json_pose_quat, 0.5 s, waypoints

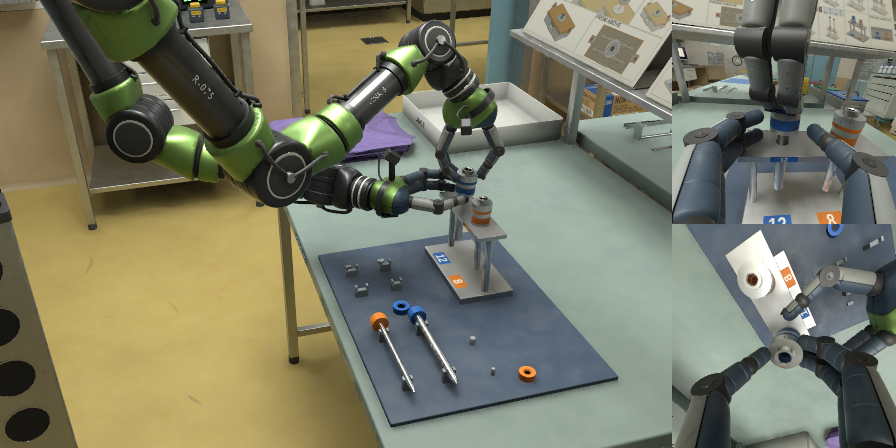R 671 -180 199, 4 -3 -100, -78 62 -5, 28, tips 0 -23 145, 12 23 145, -12 22 146. L 649 -170 163, 93 -38 -1, -38 -93 0, 47, tips 0 34 145, 12 -30 147, -12 -30 147. Base. Camera -81 -1025 735, 43 75 -50, 86 -51 -2
{"right": {"position": [0.671, -0.180, 0.199], "rotation": [0.014, -0.433, 0.901, -0.023], "gripper": 0.028, "thumb": [0.000, -0.023, 0.145], "index": [0.012, 0.023, 0.145], "middle": [-0.012, 0.022, 0.146]}, "left": {"position": [0.649, -0.170, 0.163], "rotation": [0.134, 0.696, -0.138, 0.691], "gripper": 0.047, "thumb": [0.000, 0.034, 0.145], "index": [0.012, -0.030, 0.147], "middle": [-0.012, -0.030, 0.147]}, "base": [0.000, 0.000, 0.000]}

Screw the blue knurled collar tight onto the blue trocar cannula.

{"right": {"position": [0.669, -0.179, 0.183], "rotation": [0.018, -0.432, 0.901, -0.035], "gripper": 0.013, "thumb": [0.000, -0.009, 0.140], "index": [0.012, 0.013, 0.144], "middle": [-0.012, 0.010, 0.142]}, "left": {"position": [0.613, -0.154, 0.163], "gripper": 0.045, "thumb": [0.000, 0.031, 0.145], "index": [0.012, -0.031, 0.147], "middle": [-0.012, -0.031, 0.147]}}
